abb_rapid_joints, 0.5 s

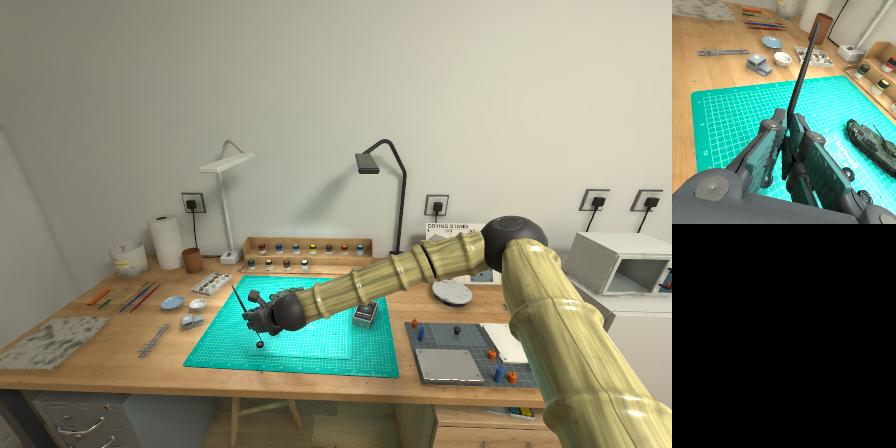R joints 105 27 63 112 -148 -36 82, 783 129 91, 62 55 -57, 67 -74 1, 7. Torso joints 518. Base. Camera 143 -18 644, 91 -15 -38, -16 -99 0
MoveAbsJ [104.8,26.6,62.9,112.2,-147.8,-36.1,82.3], vmax, fine, tool0;
g_MoveTo 7.3;
Set_torso [518.3];
Set_base [0.0,0.0,0.0];

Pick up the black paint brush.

MoveAbsJ [117.7,12.9,51.5,101.5,-100.8,-30.0,56.5], vmax, fine, tool0;
g_MoveTo 7.6;
Set_torso [519.5];
Set_base [-0.1,0.0,0.0];
